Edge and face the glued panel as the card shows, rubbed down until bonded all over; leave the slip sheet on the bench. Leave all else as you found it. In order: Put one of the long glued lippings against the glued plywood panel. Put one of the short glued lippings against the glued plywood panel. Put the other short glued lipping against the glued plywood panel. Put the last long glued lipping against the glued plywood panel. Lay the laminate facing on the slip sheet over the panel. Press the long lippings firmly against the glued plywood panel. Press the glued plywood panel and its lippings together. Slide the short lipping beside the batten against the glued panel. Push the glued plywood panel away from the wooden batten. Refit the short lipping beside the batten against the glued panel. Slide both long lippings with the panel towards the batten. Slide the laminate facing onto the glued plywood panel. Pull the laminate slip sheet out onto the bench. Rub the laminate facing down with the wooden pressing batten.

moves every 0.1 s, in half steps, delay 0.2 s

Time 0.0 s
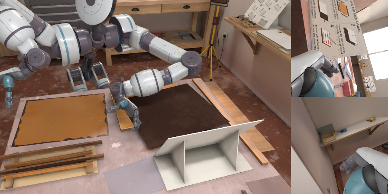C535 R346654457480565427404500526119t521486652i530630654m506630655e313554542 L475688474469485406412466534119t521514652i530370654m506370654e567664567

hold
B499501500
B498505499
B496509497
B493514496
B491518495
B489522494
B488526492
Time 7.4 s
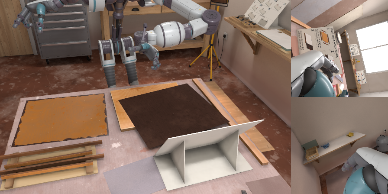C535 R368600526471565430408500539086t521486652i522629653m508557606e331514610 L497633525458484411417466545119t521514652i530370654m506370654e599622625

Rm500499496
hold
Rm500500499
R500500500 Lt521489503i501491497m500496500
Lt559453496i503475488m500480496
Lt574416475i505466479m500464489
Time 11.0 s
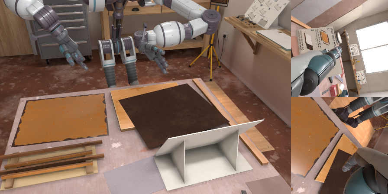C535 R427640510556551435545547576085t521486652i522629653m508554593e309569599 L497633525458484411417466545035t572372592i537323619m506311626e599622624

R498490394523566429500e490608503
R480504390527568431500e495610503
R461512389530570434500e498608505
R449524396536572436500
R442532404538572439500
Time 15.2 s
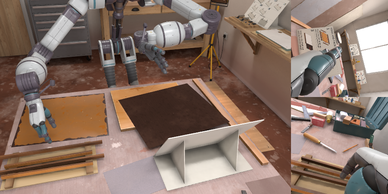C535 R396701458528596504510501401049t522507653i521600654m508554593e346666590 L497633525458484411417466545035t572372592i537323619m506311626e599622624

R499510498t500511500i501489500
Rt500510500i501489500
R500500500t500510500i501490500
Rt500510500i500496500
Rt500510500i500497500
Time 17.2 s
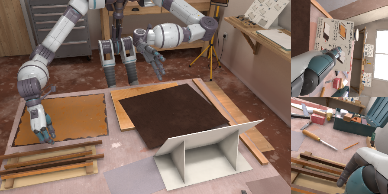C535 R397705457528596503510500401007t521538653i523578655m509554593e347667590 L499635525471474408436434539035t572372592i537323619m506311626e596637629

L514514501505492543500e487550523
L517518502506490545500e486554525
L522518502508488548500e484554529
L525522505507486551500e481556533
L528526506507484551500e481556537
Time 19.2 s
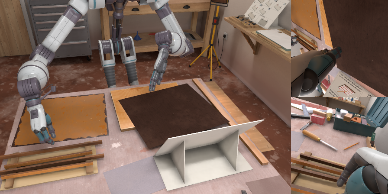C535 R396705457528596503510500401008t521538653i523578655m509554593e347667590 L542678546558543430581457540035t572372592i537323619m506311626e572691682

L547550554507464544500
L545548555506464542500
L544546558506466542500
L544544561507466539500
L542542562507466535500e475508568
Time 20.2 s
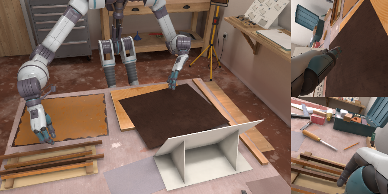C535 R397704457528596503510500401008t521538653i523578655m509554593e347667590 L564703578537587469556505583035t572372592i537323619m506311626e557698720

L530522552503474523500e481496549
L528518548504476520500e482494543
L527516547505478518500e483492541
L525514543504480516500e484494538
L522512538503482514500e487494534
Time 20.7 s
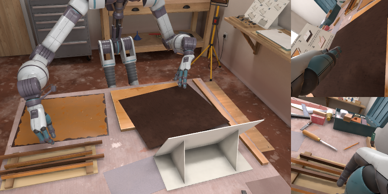C535 R396704457528596503510500401008t521538653i523578655m509554593e347667590 L572709593522595479532513594035t572372592i537323619m506311626e552696733

L516510534502484512500e488494529
L515506528501486511500e491494525
L512506523502490508500e492496520
L509506518501492506500e494496514
L508504514502494504500
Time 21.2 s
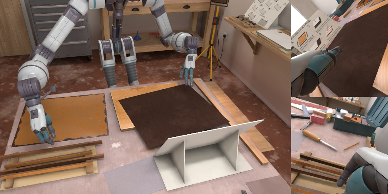C535 R397705457528596503510500401008t521538653i523578655m509554593e347667590 L577712603513598484515514598035t572372592i537323619m506311626e549695741

L505502509501496502500
hold
hold
R496506497499500507500
R493512495499500514500
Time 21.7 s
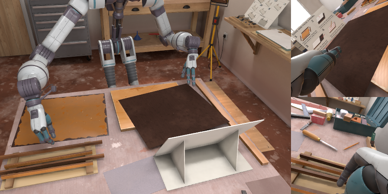C535 R397705457528596503510500401008t521538653i523578655m509554593e347667590 L578713605511598485511514598035t572372592i537323619m506311626e548694743

R492522493497500524500
R488528490496500531500
R491530491496500531500
R492530493497500524500
R496532497
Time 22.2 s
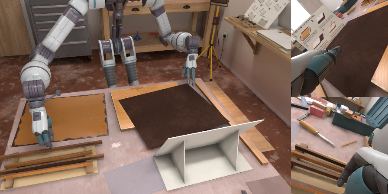C535 R393711455506600501510500401008t521538653i523578655m509554593e348665588 L578713605511598485511514598035t572372592i537323619m506311626e548694743

R497528499
R500520500
R500514500
hold
R500504500501500502500
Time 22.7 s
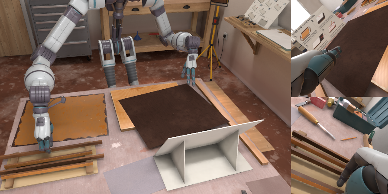C535 R392717454501600500510500401008t522538653i523578655m509554593e350667588 L578713605511598485511514598035t572372592i537323619m506311626e548694743

R500500500
hold
Rt500503500i500499500
Rt500506500i501496500
hold
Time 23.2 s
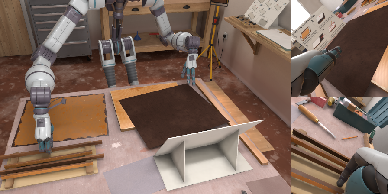C535 R392718454500600500510500401008t522538653i523578655m509554593e350667588 L578713605511598485511514598035t572372592i537323619m506311626e548694743

Rt500505500i501496500
Rt500505500i500496500
Ri500496500
Rt499500500i500496500
Rt500503499i500498499
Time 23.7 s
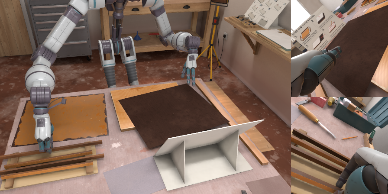C535 R392718454500600500510500401000t522545654i524572655m509554593e350667588 L578713605511598485511514598035t572372592i537323619m506311626e548694743

Rt501508497i501494497m500500497
Rt502513496i502491497m500499496
Rt501512496i502490497
Rt501510497m500500496
Ri501489496m500500496
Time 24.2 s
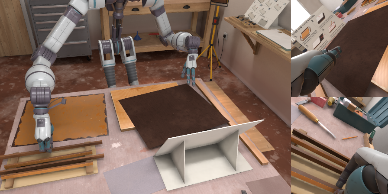C535 R392718454500600500510500401000t522547653i525572655m509553589e350667588 L578713605511598485511514598035t572372592i537323619m506311626e548694743

Rm500500496
Rt501510497m500500496
hold
R500492500m500500496
R500484500
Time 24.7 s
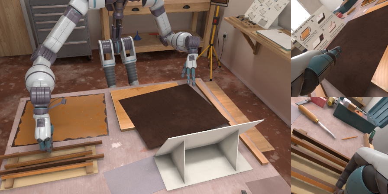C535 R392718454500600500510500401000t522547653i524571654m509554583e350667588 L578713605511598485511514598035t572372592i537323619m506311626e548694743

R500470500m500501497
R501462502500498500500
R508458511500494500500
R520460528500486500500m500501499
R539470556500470500500
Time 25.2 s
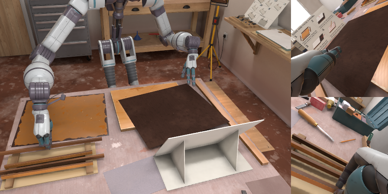C535 R393710455500600500512500401000t522547653i524571654m509555580e348665587 L578713605511598485511514598035t572372592i537323619m506311626e548694743

R556478584500458500500
R570484601501448497500
R575486607504444498500
R577488611504442498500
R577490611504442498500
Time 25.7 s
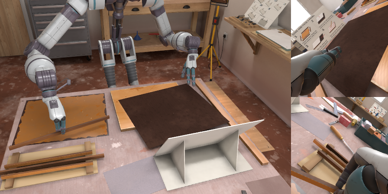C535 R410703481499600499554500416000t522547653i524571654m509556579e336661597 L578713605511598485511514598035t572372592i537323619m506311626e548694743

R572492609504442498500
R566494607504442498500
R556496604504442498500
R549500601504440498500
R545502596504440498500
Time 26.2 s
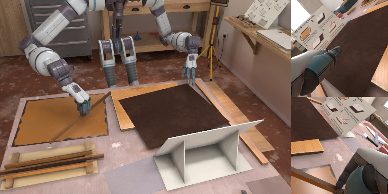C535 R428701510499600498590500456000t522547653i524571654m509556579e328656602 L578713605511598485511514598035t572372592i537323619m506311626e548694743

R543504597505440497500
R543502597504440498500
R543502597504440498500
R543502597504440500500
R543502597504440500500
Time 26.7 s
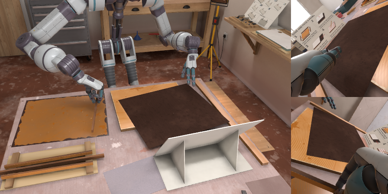C535 R438702534500600498600500504000t522547653i524571654m509556579e326654602 L578713605511598485511514598035t572372592i537323619m506311626e548694743

R542502596503442501500
R543504597503442501500
R545502596504440500500
R549502596504440500500
R562506594503440501500
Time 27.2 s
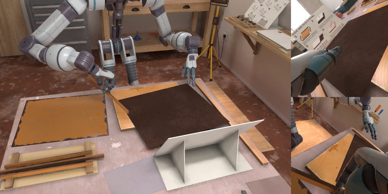C535 R450702563500600499579500561000t522547653i524571654m509556579e333659597 L578713605511598485511514598035t572372592i537323619m506311626e548694743

R576508591503440501500e593560466
R590508588503440501500e615568461
R602508586503442501500e632564459
R609510585501442502500e645558461
R608510583501442502500
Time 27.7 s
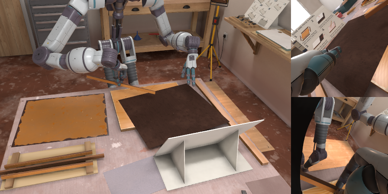C535 R473705588501600500535500594000t522547653i524571654m509556579e359674588 L578713605511598485511514598035t572372592i537323619m506311626e548695743

R603510583503442501500e643522453
R596510578502446499500e630492438
R574518558500460500500e598470437
R548526538502474499500e563466448
R523530517502488499500e525482475
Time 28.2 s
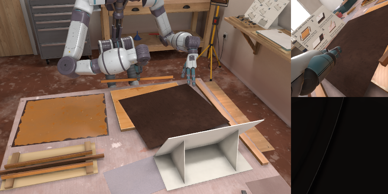C535 R497709607499600499489501599000t521547653i524571654m509556579e395677574 L578713605511598485511514598035t572372592i537323619m506311626e548694743

R506532506e502500499
R498526501
R497518499
R500508500
hold
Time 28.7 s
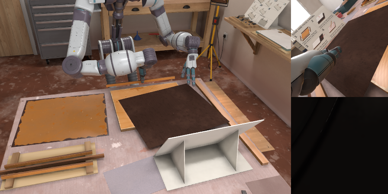C535 R498715608500600500486500599000t521547653i524571654m509556579e398675572 L578713605511598485511514598035t572372592i537323619m506311626e548694743

hold
hold
R504502503
R509504504
R513508507
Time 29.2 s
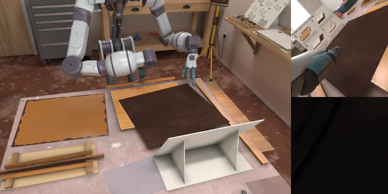C535 R499716609500600500486500599000t521547653i524571654m509556579e398675572 L578713605511598485511514598035t572372592i537323619m506311626e548694743

R514510506
R509514504
R504516503
R501516502
R500512500
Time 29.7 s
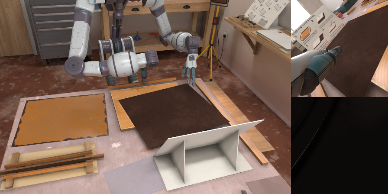C535 R501719610500600500486500599000t521547653i524571654m509556579e401677573 L578713605511598485511514598035t572372592i537323619m506311626e548694743

R500506500
R500502500
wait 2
R500502500
R500504500500498500500
R500506500
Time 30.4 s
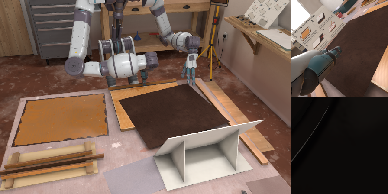C535 R501721610500600500486500599000t521547653i524571654m509556579e400677574 L578713605511598485511514598035t572372592i537323619m506311626e548694743

R500506500
R500506500
R500506500
R500506500
R500506500
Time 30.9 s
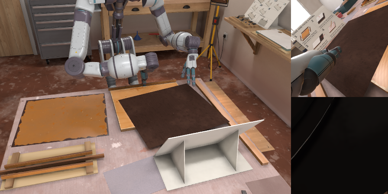C535 R501723610500600500485500599000t521547653i524571654m509556579e400677574 L578713605511598485511514598035t572372592i537323619m506311626e548694743

R500510500
R500500500
hold
hold
hold
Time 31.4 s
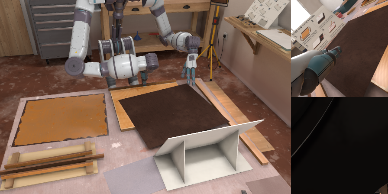C535 R501723610500600500485500599000t521546653i524571654m509556579e400677574 L578713605511598485511514598035t572372592i537323619m506311626e548694743

hold
hold
R498498501
R498498501500502500500
R497500499
R497500499500502500500
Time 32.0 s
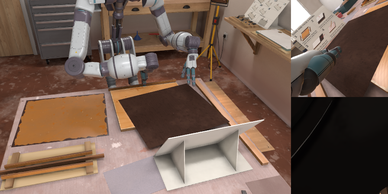C535 R501723610500600500486500599000t521546653i524571654m509556579e400677574 L578713605511598485511514598035t572372592i537323619m506311626e548694743

hold
R500500500
hold
hold
Rt501508498i501493498
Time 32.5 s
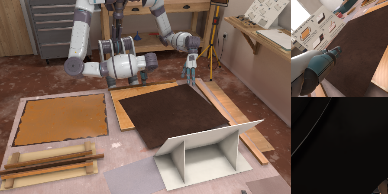C535 R501723610500600500487500599000t521545653i524572654m509556579e400677574 L578713605511598485511514598035t572372592i537323619m506311626e548694743

Rt500503499i500498499
Rt500499500i500501500
hold
Rt500499500
Rt500499500i500501500
Rt500497500i499503500
hold
Rt501497500i500502500m500500502
Rm500501505
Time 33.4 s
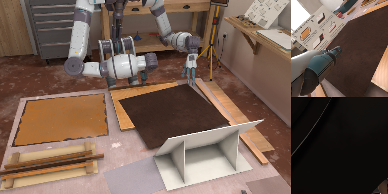C535 R501723610500600500487500599003t521542653i524575654m509556579e400677574 L578713605511598485511514598035t572372592i537323619m506311626e548694743

R500500500499500498500m500499508
R499498503490498498500t500499500i500501500m500499504
R500494504480498497500m500497506
R500492509465496494500m500499505
R498492513455494492500m500499504
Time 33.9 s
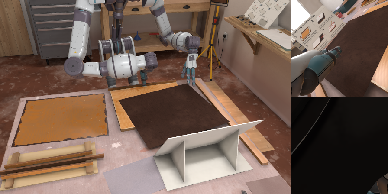C535 R501722610502600492486508599004t521540653i524576654m509554586e400677574 L578713605511598485511514598035t572372592i537323619m506311626e548694743

R499492514451492492500m500500503
R499494514451492492500m500501502
R499496512455492492500m500501502
R501498506462494493500
R503500496478498496500
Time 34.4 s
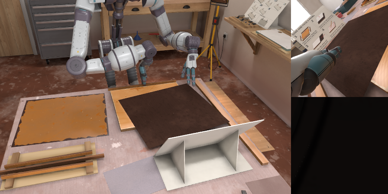C535 R501720612511587451482550585005t521540653i524576654m509554592e404676571 L578713605511598485511514598035t572372592i537323619m506311626e548694743

R503500489
R503500485498500501500
R504502482
R504502482
R505500484
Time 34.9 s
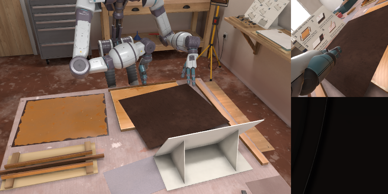C535 R502720609513581442482559579005t521540653i524577654m509554593e406675570 L578713605511598485511514598035t572372592i537323619m506311626e548694743

R502500487
R502500492
hold
hold
hold
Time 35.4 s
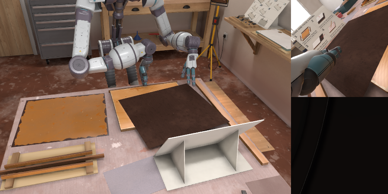C535 R503720605513581443482559579005t521540653i524577654m509554593e406674569 L578713605511598485511514598035t572372592i537323619m506311626e548694743

L492502486500504500500
L485506467500510500500
L474510443500516500500
L465514421500522500500
L458518409500526500500e531514413
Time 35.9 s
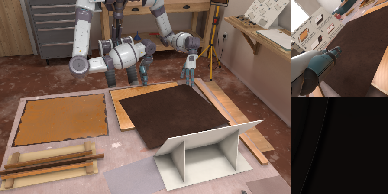C535 R503720606513581442482559579005t521540653i524577654m509554593e406674569 L575714600510598484516514598035t572372592i537323619m506311626e552695737

L454518405500528500500e525514407
L453518403499528503500e523510404
L456516405499528503500e522506405
L461518414498524501500
L467522429498520501500
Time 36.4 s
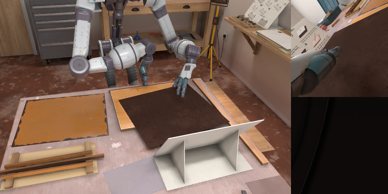C535 R503720605513581442482559579005t521540653i524577654m509554593e406673569 L562719573506598483542513590035t572372592i537323619m506311626e559698711

L476524456498514501500
R500500500 L488526477
L496528493498502501500
L500530500
L500530500
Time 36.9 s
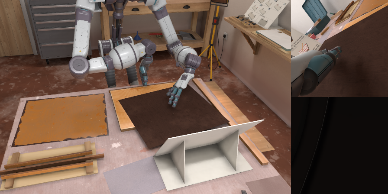C535 R503720605513581443482559579005t521540653i524577654m509554593e406674569 L557725561504598482551513585035t572372592i537323619m506311626e560699700

L500530500
L500528500
L500524500
L500520500e489504501
L501518502e490504498
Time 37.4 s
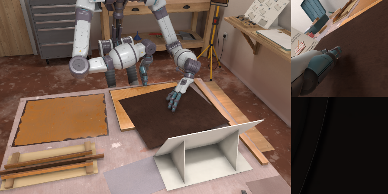C535 R503720605513581443482559579005t521540653i524577654m509554593e406673569 L557732561503598481552514584036t572372592i537322619m506310625e558699702

L500514500
Li501503504m500503504
Li501504504m500504505
Lm500505506
R501500497 Li501504504
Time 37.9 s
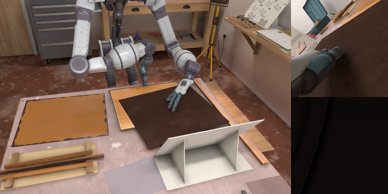C535 R503720606513581443482559579005t521540653i524577654m509554593e406673569 L557734561502598479551517584037t572372592i537320617m506308623e557700703

R502500492 Li501504505m501505506
R505500484 Lm501506507
R506500481
R505500479 Li500505506m500506507
R505502479 Lm500506507
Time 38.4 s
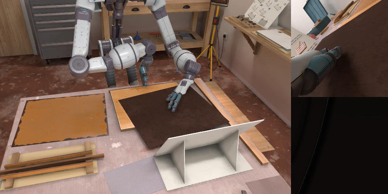C535 R503720604513581443482559579006t521540653i524579655m509554593e406673569 L557734561502598478551518584037t572372592i538321617m506309624e557700703

Ri500494500 L500512500
R504506486i500492500 Li501505506m501507507
Ri500490499 Lm501507507
Ri501489498 Li501505506m501507507
R505506484i501488497 Lm501506508
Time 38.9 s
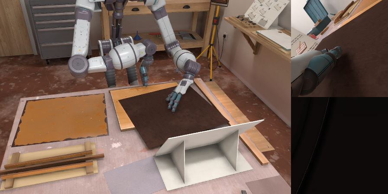C535 R503720603513582443482558580008t521540653i523583656m509554593e406672568 L557733561502598478551518584036t572372592i537322619m506310625e557700703

Ri502487497 Lm501507508
R506504486i502487497 Li502504504m501507508
R504504486i502486497 Li502505505m501505505
Ri502485496 Lm502506507
Ri502485496
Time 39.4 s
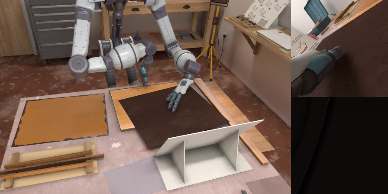C535 R503720603513582444482558580007t521540653i523581656m509554593e406672568 L557733561502598478551518584035t572372592i537322619m506310625e557700703

Ri502484496 Lm502507507
R501502497500500500500t500498500i502486496 Lm501505506
R502502495i502486496 Li501505505m501505506
R502500492497500499500 Lm501507507
R502492495 Lm501505505
R500482500 Li501505506
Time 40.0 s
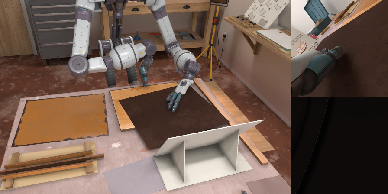C535 R503720604513582444482558580007t521538653i524577655m509554593e406673569 L557733561502598478551518584035t572372592i538323619m506310625e556700703

R499466503i501490497 Lm501507507
R497452499499502498500i501494498e508472473
R485450485502514495500i499506502e485456463
R470454469506526490500i498510503e446464475
R449466450511540483500i498510502e393478496
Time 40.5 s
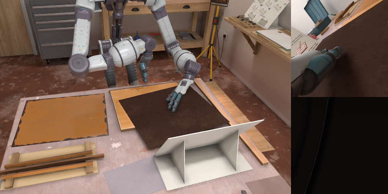C535 R502710604512581443487559580003t521538653i525568652m509554593e406667564 L557733561501598478551518584035t572372592i538323619m506310625e557700703

R433478438515552476500e354492523
R425482427517560473500e333488539
R420482422517564473500e328470547 Lm501507508
R420482418516564471500e330450550
R420484418516564471500
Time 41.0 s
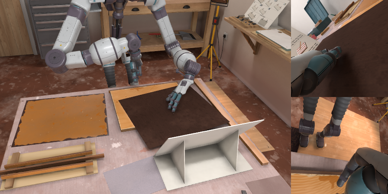C535 R484704587503587451538544581008t521538653i523578654m509554593e369662570 L557734561501598478551518584035t572372592i538323620m506310625e557700703

R418486419516564471500
R418482419514564472500
R416482420514564472500
R416484420516564471500
R419486416516564471500 Li500505505
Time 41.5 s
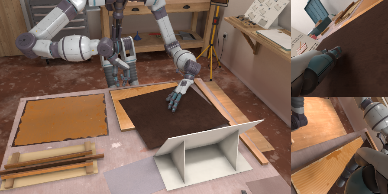C535 R462699567501594465587517547008t521538653i523578654m509554593e330641585 L557733561501597478551519584035t572372592i538323620m506310626e557700703

R421488411514562472500
R426492399515558476500
R431498387515554481500
R434504376515552485500 Li501504504
R437506373516550487500
